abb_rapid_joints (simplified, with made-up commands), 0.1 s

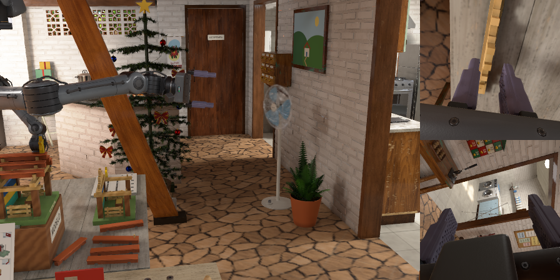R joints 97 63 -93 80 -14 -46 15, 754 -559 1499, 87 -49 -10, 3 -14 99, 94. L joints 64 77 -117 107 -40 -19 2, 269 442 937, 0 0 -100, 94 -35 0, 28. Torso joints 651. Base. Camera 91 -1832 1692, 44 86 -25, 89 -46 -1
T_ROB_R: MoveAbsJ [96.6,62.9,-92.5,80.2,-14.2,-45.9,15.3], v10, fine, tool0;
T_ROB_R: g_MoveTo 94.0;
T_ROB_L: MoveAbsJ [64.3,77.2,-117.4,106.8,-39.6,-18.8,1.9], v10, fine, tool0;
T_ROB_L: g_MoveTo 27.5;
Set_torso [651.0];
Set_base [0.0,0.0,0.0];

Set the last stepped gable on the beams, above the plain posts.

T_ROB_R: MoveAbsJ [96.6,62.9,-92.5,80.2,-14.2,-45.9,15.2], v10, fine, tool0;
T_ROB_L: MoveAbsJ [63.1,75.9,-117.7,105.3,-38.1,-18.7,1.8], v60, fine, tool0;
